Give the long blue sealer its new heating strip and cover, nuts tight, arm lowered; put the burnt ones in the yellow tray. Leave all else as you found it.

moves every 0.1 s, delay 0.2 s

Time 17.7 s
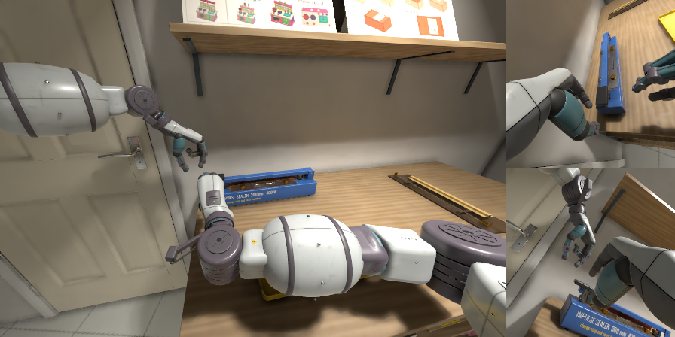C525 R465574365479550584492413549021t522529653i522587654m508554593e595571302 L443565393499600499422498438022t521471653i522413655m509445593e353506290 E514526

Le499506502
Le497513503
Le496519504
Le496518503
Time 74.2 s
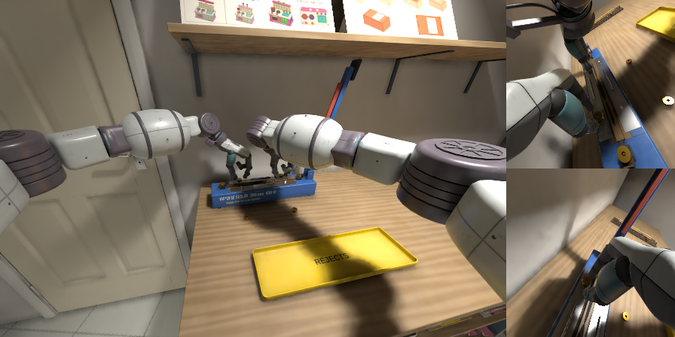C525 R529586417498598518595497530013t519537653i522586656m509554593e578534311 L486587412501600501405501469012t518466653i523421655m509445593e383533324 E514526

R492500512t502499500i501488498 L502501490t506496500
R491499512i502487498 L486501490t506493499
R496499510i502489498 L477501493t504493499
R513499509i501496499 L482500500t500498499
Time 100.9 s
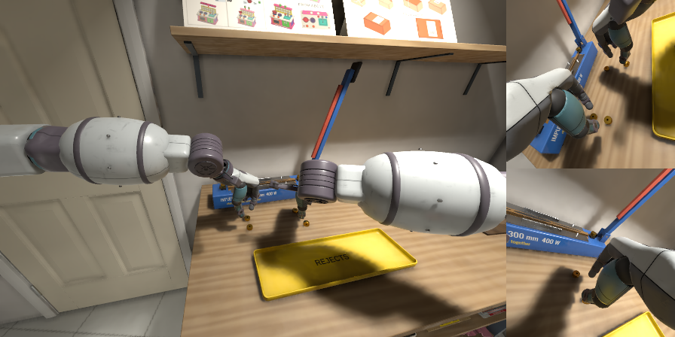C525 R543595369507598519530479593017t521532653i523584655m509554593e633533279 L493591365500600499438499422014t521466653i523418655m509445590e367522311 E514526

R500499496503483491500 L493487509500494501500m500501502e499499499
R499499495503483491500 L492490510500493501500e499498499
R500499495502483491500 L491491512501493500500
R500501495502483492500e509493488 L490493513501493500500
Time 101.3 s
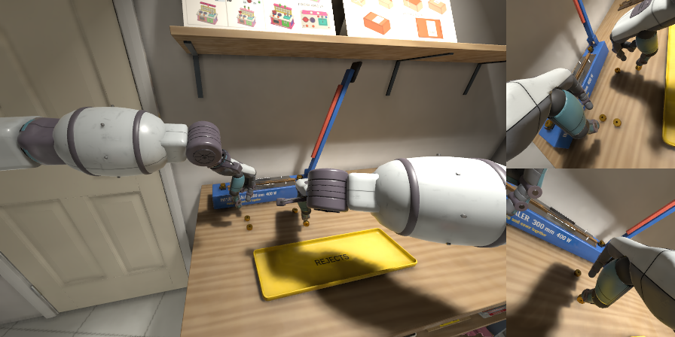C525 R544594367516595526502474596017t521532653i523584655m509554593e637531274 L490585369499600499446499416014t521466653i523418655m509446593e367520310 E514526

R500500495502483492500 L490494514500493500500
R500500495502483491500 L489497514500493500500
R500502494502482491500 L488499515501493500500
R500502495502482491500 L488499516501493500500
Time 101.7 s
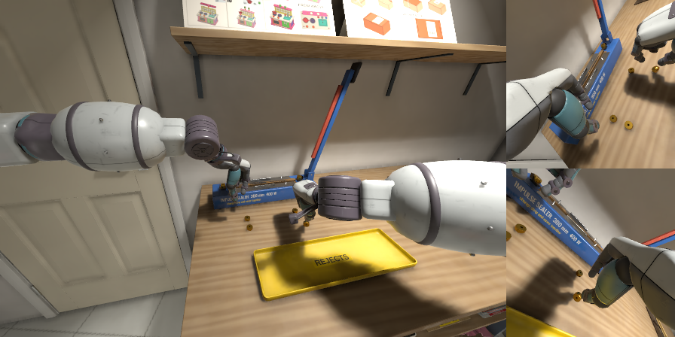C525 R544595365521592533474472593017t521532653i523584655m509554593e640529270 L486583375500600500455500411014t521466653i523418655m509446593e366519309 E514526

R501503494502483491500e508493488 L488499515500494500500
R500504494503483491500e507493489 L489499515500494500500
R500505494503483491500e507494489 L488499516501494500500
R501505494502483491500 L488499515501494501500
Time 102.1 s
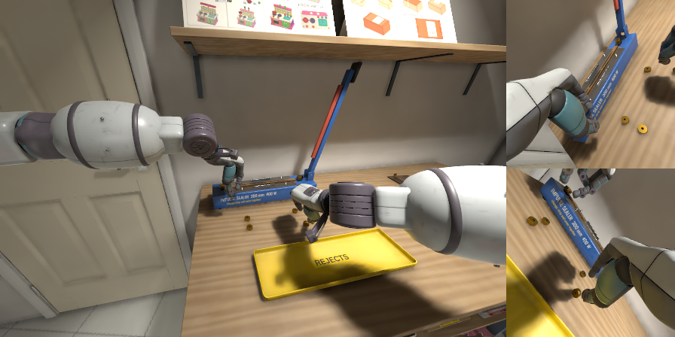C525 R544596363524587543447475581017t521532653i523584655m509554593e644526265 L480582381500600500463500407014t521466653i523418655m509446593e365519309 E514526

R501503495502483492500 L488499515500493501500
R501505494502483492500 L489499515500493500500
R501504494502483491500 L489499516501493500500e500504501
R501505494502482491500 L488499516501493500500
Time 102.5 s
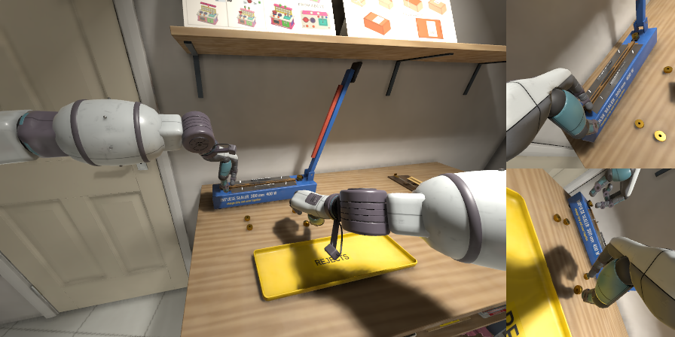C525 R544597361523582552426480564017t521532653i523584655m509554593e646524260 L475582388500600500473500404014t521466653i523418655m509446593e365519309 E514526

R501504495502483491500e499480494 L488500515500494500500
R501504495502484492500e497479496 L489499514501494500500
R501503495501486492500e499483496 L490499513501495500500
R501503496501488493500e500492497 L492500511500496500500
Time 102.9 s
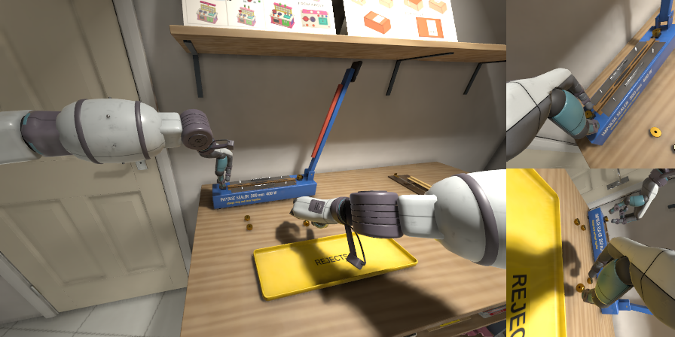C525 R544599359520577561410490543017t521532653i523584655m509554593e646517257 L470581394500600501482501402014t521466653i523418655m509446593e366520309 E514526

R501503497501491495500e501496497 L494500509500496500500
R501503498500494497500e499497499 L496500505
R500500499500496498500 L497499503
L498499502501499500500
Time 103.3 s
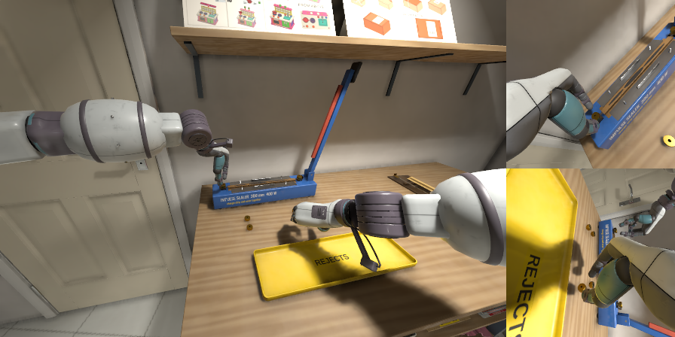C525 R544600358517574565405497530017t521532653i523584655m509554593e647515256 L467581398500600501487501401014t521466653i523418655m509446593e366520309 E514526

hold
R500501500
hold
hold
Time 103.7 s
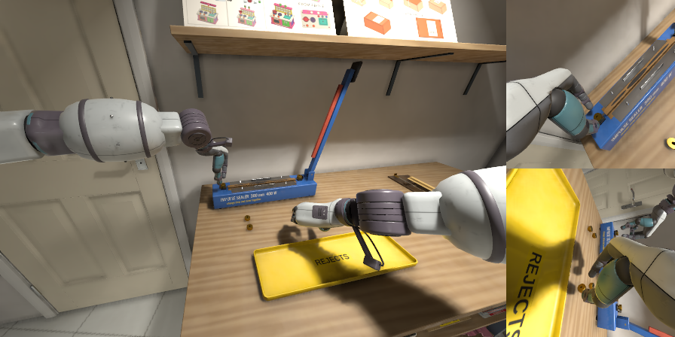C525 R544600358517574565404497528017t521532653i523584655m509554593e646514256 L467581398500600502488502401014t521466653i523418655m509446593e366520309 E514526

R500501500
R502506503500501500500
R504512508500502500500
R505515511
R505514511500501500500
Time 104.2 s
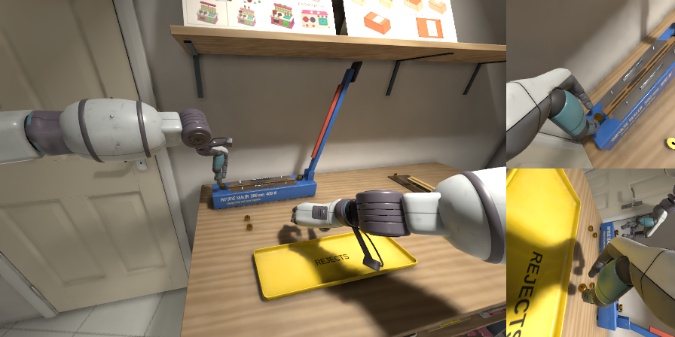C525 R545601359518574565404497529017t521532653i523584655m509554593e646516258 L467581399500600502488502401014t521466653i523418655m509446593e366520309 E514526

R503510508
R501505505
R500502501
Rt501501500i500501500
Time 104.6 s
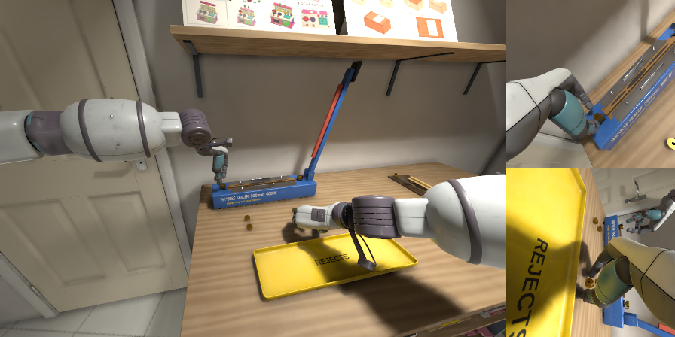C525 R547606363518574564405498530017t521532653i523584655m509554593e646520259 L467581398500600502488502401014t521466653i523418655m509446593e366520309 E514526

hold
hold
Rt501504500i500497500
R500500499t501506500i500495500
R500498499i500494500
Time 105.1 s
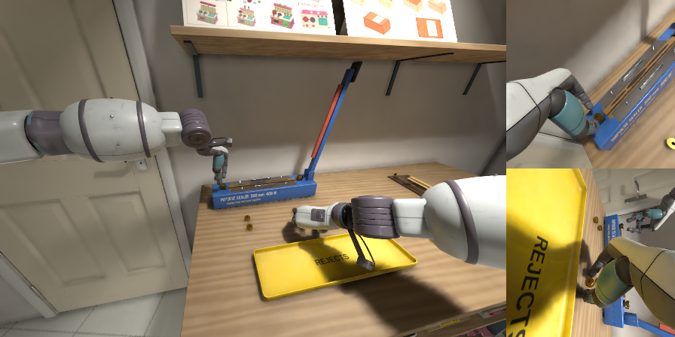C525 R547606363519574564405498530017t520532653i523584655m509554593e646520260 L467581398500600502488502401014t521466653i523418655m509446593e366520309 E514526

R500496500t501505500i501494500
R499494500499502502500t501504500i501494500
R499493501497504505500t500504500i501494500
R500495502496506508500t500502499i500497499
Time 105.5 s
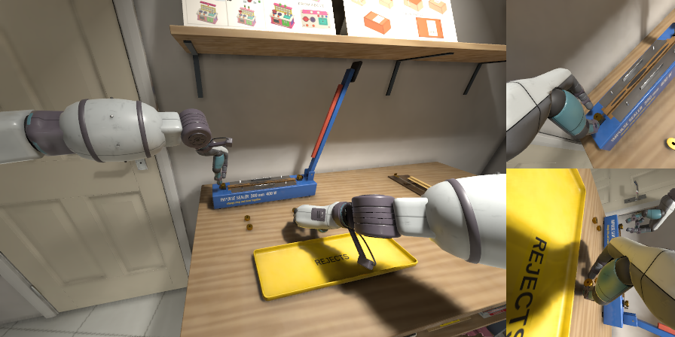C525 R547605362518575564405497531007t521539653i524577655m509554593e646519259 L467581398500600502488502401014t521466653i523418655m509446593e366520309 E514526

R500497502496508509500t501506498i501494498m500500497
R500499502495510510500t501510497i501491497m500499496
R500498502495510511500m500499496
R500498503495510512500t501511497i502490497m500500496
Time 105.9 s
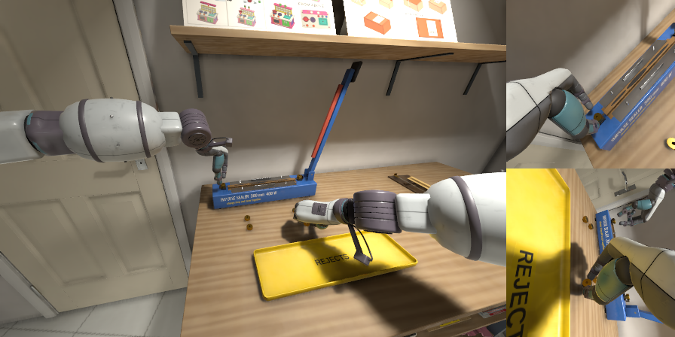C525 R546604363515581557410487542005t522540653i524575655m509554590e647522258 L467581398500600502488502401014t521466653i523418655m509446593e366520309 E514526

R500498503495510512500m500500496
R500498502495510512500m500500496
R500498502495510512500i501489497m500500496e504510496
R500499502494510512500t501511497m500500496
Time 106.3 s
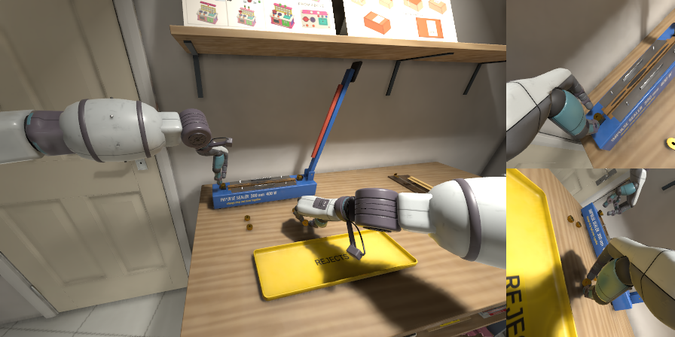C525 R546603364508587548421476556004t521540653i524575655m509554585e649528257 L467581398500600502488502401014t521466653i523418655m509446593e366520309 E514526

R500499503494510511500m500500496
R500500502495511511500
R501498502495511512500m500501498
R501499502495510512500
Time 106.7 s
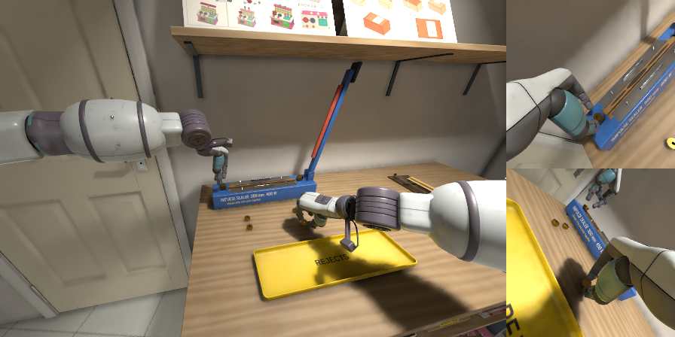C525 R545603364500592540435470570004t521540653i524575655m509554581e650533256 L467581399500600502488502401014t521466653i523418655m509446593e366520309 E514526

R500498502495510512500m500502498
R500499502495510511500
R501500502495510511500
R501500502495510512500
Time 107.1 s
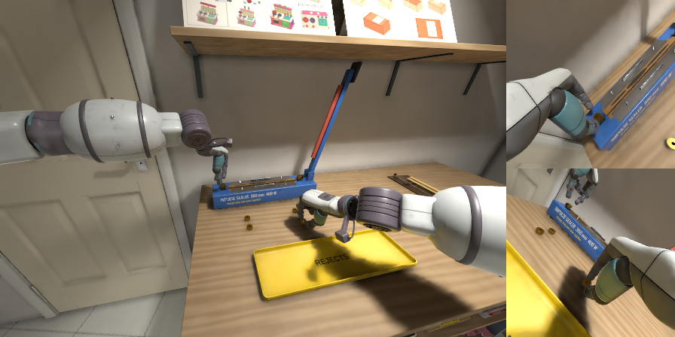C525 R545603365489594533452466581005t521540653i524575655m509556578e652539254 L467581399500600502488502401014t521466653i523418655m509446593e366520309 E514526

R501501502494510512500
R501501502494510511500e501510498
R500501502495510511500
R500502501495511512500
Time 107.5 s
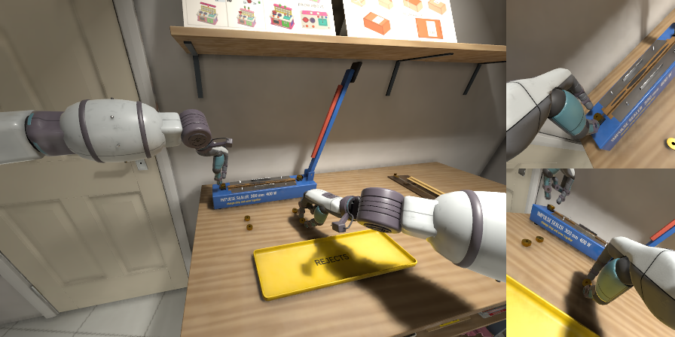C525 R545603365477594527471467590005t521540653i524575655m509556578e652544253 L467581399500600502488502401014t521466653i523418655m509446593e366520309 E514526

R500502501495511512500e501510498
R500502501495510511500
R500501501495510511500
R501501501494510511500
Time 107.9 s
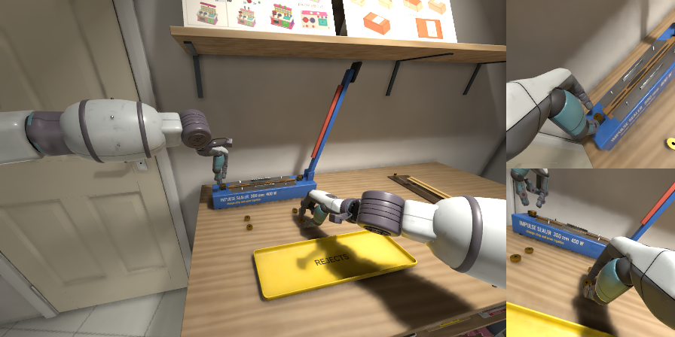C525 R544603366465591524491471595005t521540653i524575655m509556578e653548252 L467581398500600502488502401014t521466653i523418655m509446593e366520309 E514526

R501502501494510512500
R501502502495510512500
R501502501495511511500
R500502501494511511500
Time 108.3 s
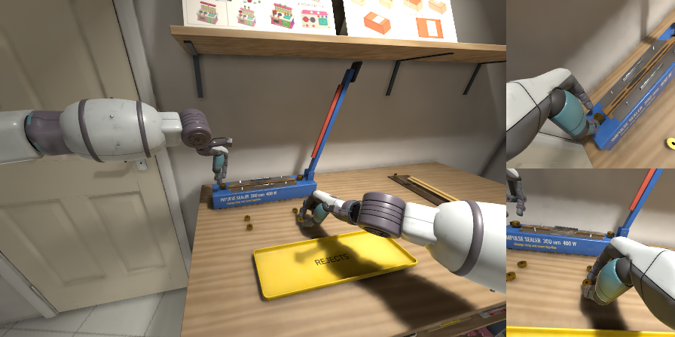C525 R544604366453585523509479597005t521540653i524575655m509556578e653553251 L467581398500600502488502401014t521466653i523418655m509446593e366520309 E514526

R500502501494510512500
R500503501495509511500
R500502500496509510500
R500503500496507508500
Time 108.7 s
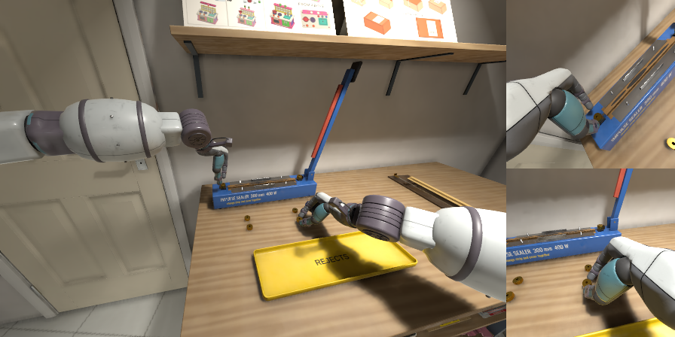C525 R544604367443579523526491596005t521540653i524575655m509556578e653558250 L467581398500600502488502401014t521466653i523418655m509446593e366520309 E514526

R500505500497505505500e499504500
R500505500499503503500e499502500
R500504500
hold
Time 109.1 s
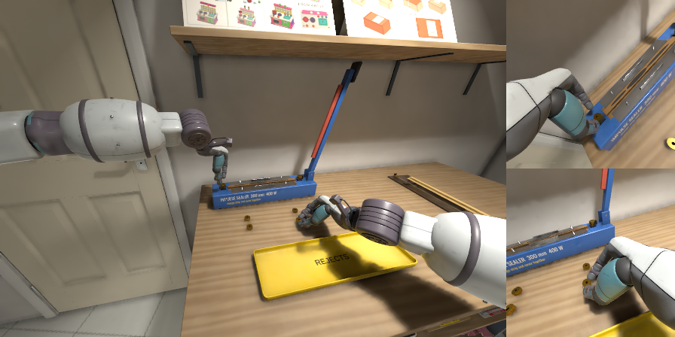C525 R544606367438574525535497594005t521540653i524575655m509556578e653561249 L467581399500600502488502401014t521466653i523418655m509446593e366520309 E514526

hold
R500501500
hold
Rt501508498i501492498
Rt500503499i500497499
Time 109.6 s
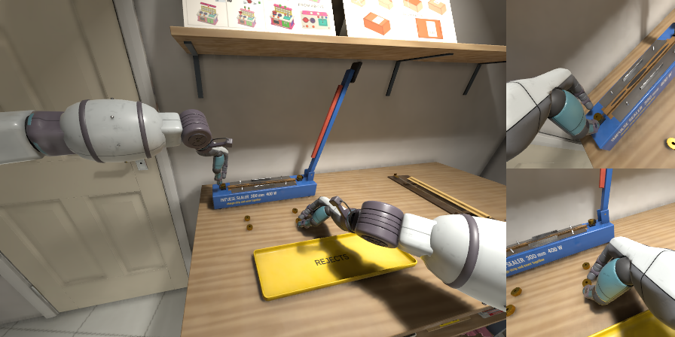C525 R544606367438574525535497594005t522540653i524575655m509556578e653561249 L467581399500600502488502401014t521466653i523418655m509446593e366520309 E514526

Rt500499500i500500499
Ri500501500
Rt500499500
Rt499498500
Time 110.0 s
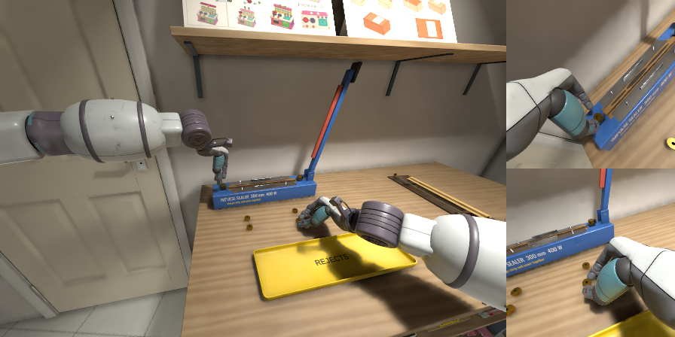C525 R544606367438574525535497594006t522540653i524577655m509556578e653561249 L467581399500600502488502401014t521466653i523418655m509446593e366520309 E514526

Rt500496500i500502499
Rt499492500i499507499m500498503
Rt499491501m500500505
Rt498491500i499504500m500499510
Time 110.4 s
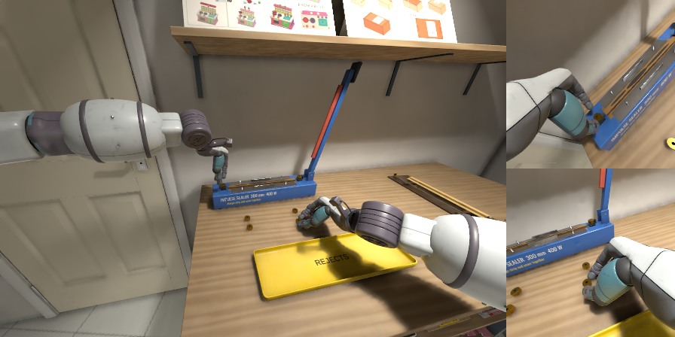C525 R544607367438574525535497594009t522538653i524578655m509556578e653561249 L467581399500600502488502401014t521466653i523418655m509446593e366520309 E514526

R500500500t498493501m500498509
R503495499m499499508
R505487499
R506477501499499497500t500502500
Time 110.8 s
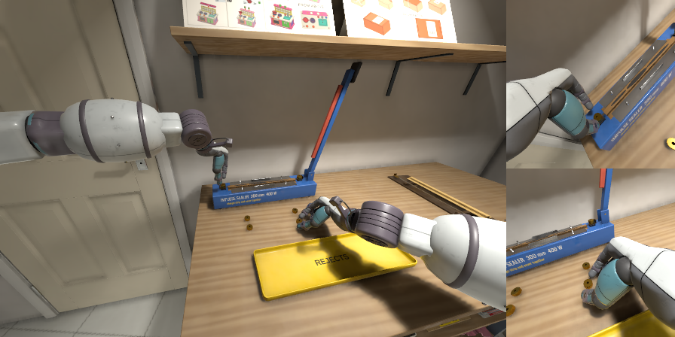C525 R544606367438574525535497594019t522529653i523584654m509554589e653561249 L467581399500600502488502401014t521466653i523418655m509446593e366520309 E514526

R505470504498499494500t500505499m500501502
R503464510497498489500e495466517
R500462516496497485500t500503500e489461526
R499463522496496483500e484461531
